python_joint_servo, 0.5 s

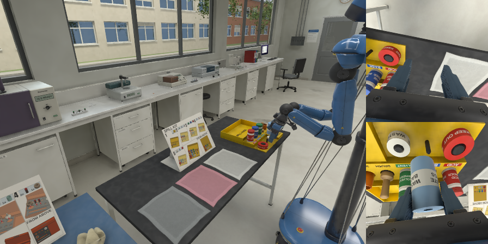R joints -40 -5 113 -17 -74 26, 457 24 151, 60 15 -79, -24 97 0, 51. L joints 10 -17 135 3 -105 -9, 355 256 173, 24 0 -97, 0 100 0, 59. Torso joints 816. Base. Camera -23 1557 832, 62 -68 -39, -75 -66 -3
right.servo_j([-0.706, -0.085, 1.967, -0.294, -1.283, 0.459])
right.gripper.move(0.051)
left.servo_j([0.179, -0.299, 2.361, 0.045, -1.827, -0.163])
left.gripper.move(0.059)
torso.move(0.816)
base.move(0.000, 0.000, 0.000)

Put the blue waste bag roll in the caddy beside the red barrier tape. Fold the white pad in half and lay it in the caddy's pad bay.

right.servo_j([-0.737, -0.053, 1.824, -0.321, -1.186, 0.524])
right.gripper.move(0.044)
left.servo_j([0.180, -0.299, 2.361, 0.046, -1.827, -0.164])
